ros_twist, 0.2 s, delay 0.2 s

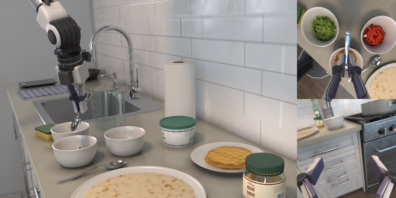R 571 -315 923, 85 52 -9, 50 -85 -16, 96. L 467 401 1066, -2 23 -97, 100 2 -2, 5. Camera 997 -434 1313, -35 91 -23, 94 35 -5

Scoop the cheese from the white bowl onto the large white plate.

right_twist: {linear: {x: 0.000, y: -0.003, z: -0.001}, angular: {x: 0.00, y: 0.00, z: 0.00}}
right_gripper: {position: 0.096}
left_twist: {linear: {x: -0.002, y: 0.014, z: -0.039}, angular: {x: 0.53, y: -0.05, z: -0.06}}
left_gripper: {position: 0.000}
